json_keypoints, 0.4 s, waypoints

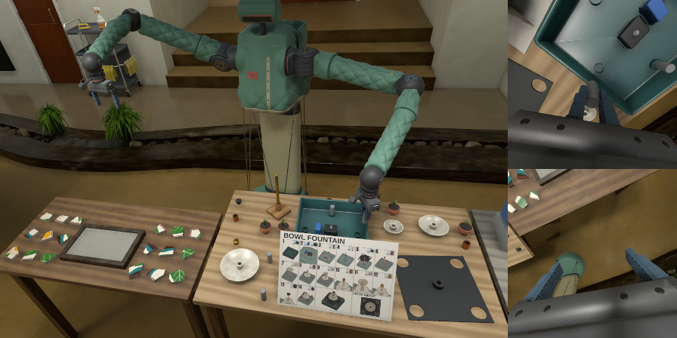R 700 -576 542, 0 0 -100, 0 -100 0, 110. L 712 668 160, 0 0 -100, -80 -60 0, 21. Base. Camera 1815 702 1263, -71 -34 -62, -37 92 -9
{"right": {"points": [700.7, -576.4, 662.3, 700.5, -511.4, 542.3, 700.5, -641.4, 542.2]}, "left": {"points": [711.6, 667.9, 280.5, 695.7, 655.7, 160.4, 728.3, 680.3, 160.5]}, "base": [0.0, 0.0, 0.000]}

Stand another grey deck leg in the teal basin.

{"right": {"points": [700.9, -575.9, 662.3, 700.8, -510.9, 542.3, 700.8, -640.9, 542.2]}, "left": {"points": [704.2, 646.8, 208.9, 690.8, 640.0, 88.8, 718.8, 653.1, 88.9]}}
